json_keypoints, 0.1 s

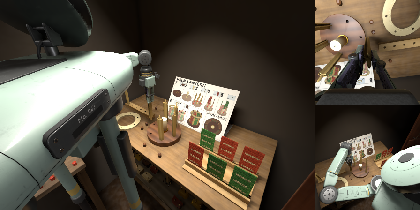R 583 -97 214, 1 1 -100, 64 77 1, 17. Base. Camera -148 -327 631, 83 21 -52, 20 -98 -7
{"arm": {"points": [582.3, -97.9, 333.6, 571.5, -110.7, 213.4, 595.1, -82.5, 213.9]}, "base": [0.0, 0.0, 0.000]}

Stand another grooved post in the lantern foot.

{"arm": {"points": [561.8, -119.0, 321.7, 556.7, -127.3, 201.6, 567.1, -110.2, 201.7]}}
